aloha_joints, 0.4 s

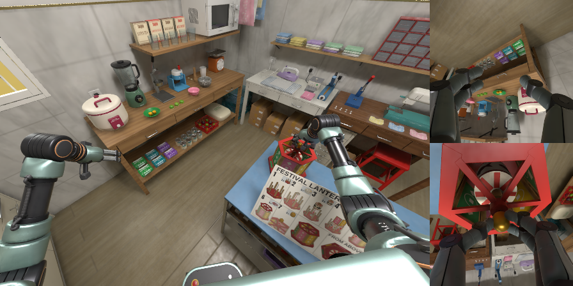R joints 25 39 78 29 -84 -54, 596 -537 224, 35 -17 -92, 67 73 12, 15, tips 0 -18 144, 12 13 146, -12 15 146. L joints 18 36 113 35 -97 -77, 563 369 316, 50 0 -87, 0 100 0, 56, tips 0 37 145, 12 -36 146, -12 -36 146. Torso joints 842. Base. Camera 133 -12 804, 68 -10 -73, -15 -99 0
[0.315, 0.626, 1.970, 0.618, -1.686, -1.339, 0.44, 0.000, 0.037, 0.145, 0.012, -0.036, 0.146, -0.012, -0.036, 0.146, 0.443, 0.673, 1.366, 0.499, -1.461, -0.942, 0.12, 0.000, -0.018, 0.144, 0.012, 0.013, 0.146, -0.012, 0.015, 0.146, 0.842, 0.000, 0.000, 0.000]

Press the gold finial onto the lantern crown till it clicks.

[0.315, 0.626, 1.969, 0.617, -1.686, -1.340, 0.44, 0.000, 0.037, 0.145, 0.012, -0.036, 0.146, -0.012, -0.036, 0.146, 0.448, 0.664, 1.348, 0.491, -1.461, -0.951, 0.00, 0.000, 0.002, 0.136, 0.012, -0.004, 0.139, -0.012, -0.004, 0.137, 0.842, 0.000, 0.000, 0.000]
